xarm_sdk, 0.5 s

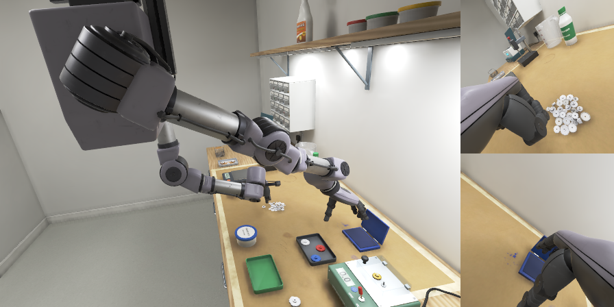R 619 71 984, 0 0 -100, 100 0 0, 96, tips 15 -12 123, 26 105 124, 5 106 125, -16 106 122, -40 102 103. L 406 334 933, 9 7 -99, -27 -96 -10, 0, tips 31 -46 86, 19 -35 119, 5 -44 75, -11 -40 66, -27 -38 60. Base. Camera 167 -636 1545, 9 93 -35, 99 -14 -10
right.set_servo_cartesian([618.6, 71.3, 983.6, -180.0, 0.0, 90.0])
right.set_gripper_position(850)
right.move_thumb(15.0, -12.0, 123.1)
right.move_index(25.9, 105.4, 124.4)
right.move_middle(5.0, 106.3, 125.3)
right.move_ring(-16.1, 106.2, 121.7)
right.move_little(-39.7, 102.0, 103.2)
left.set_servo_cartesian([406.1, 333.7, 932.8, -174.4, -4.0, -16.3])
left.set_gripper_position(0)
left.move_thumb(30.8, -46.1, 85.7)
left.move_index(19.4, -35.4, 119.3)
left.move_middle(5.0, -43.5, 74.6)
left.move_ring(-11.3, -40.2, 66.0)
left.move_little(-27.0, -37.6, 60.0)
base.move(0.0, 0.0, 0.0)

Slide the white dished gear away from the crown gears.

right.set_servo_cartesian([618.7, 71.4, 983.6, -180.0, 0.0, 90.0])
left.set_servo_cartesian([414.5, 335.7, 936.9, -165.5, -7.3, -34.0])
left.move_thumb(26.8, -39.9, 81.7)
left.move_index(20.5, -51.5, 125.9)
left.move_middle(5.0, -43.5, 74.4)
left.move_ring(-11.6, -40.1, 66.7)
left.move_little(-26.5, -37.7, 59.9)
